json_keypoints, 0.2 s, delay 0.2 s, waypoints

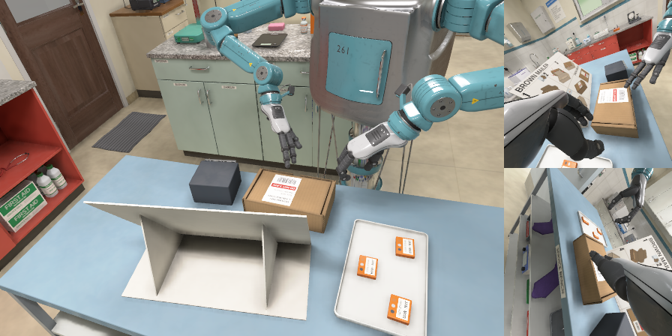R 407 -86 81, 20 -11 -97, 47 88 -1, 29, tips 56 104 74, 27 143 97, 4 154 102. L 453 202 174, -14 -22 -97, -85 53 0, 40, tips 15 -19 124, 22 -74 125, 4 -74 125. Base. Camera 1012 478 676, -52 -59 -62, -69 72 -11
{"right": {"points": [383.7, -72.3, 197.6, 395.7, -107.6, 80.9, 419.0, -64.0, 80.5], "thumb": [55.7, 104.0, 74.1], "index": [26.8, 143.4, 96.6], "middle": [4.0, 153.6, 101.8]}, "left": {"points": [469.2, 228.5, 290.1, 427.3, 217.8, 174.2, 478.2, 186.4, 174.1], "thumb": [15.2, -19.4, 124.1], "index": [21.5, -74.1, 125.3], "middle": [3.9, -74.3, 125.3]}, "base": [0.0, 0.0, 0.000]}

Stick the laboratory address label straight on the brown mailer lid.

{"right": {"points": [426.8, -73.4, 172.7, 437.9, -109.1, 55.9, 461.6, -64.5, 55.5], "thumb": [55.7, 104.1, 74.1], "middle": [3.9, 153.8, 101.6]}, "left": {"points": [469.0, 228.6, 289.5, 426.7, 218.1, 173.7, 477.7, 186.5, 173.5], "thumb": [15.4, -19.5, 124.1], "index": [21.7, -73.8, 125.1], "middle": [3.9, -74.3, 125.2]}, "base": [0.2, 0.0, 0.000]}
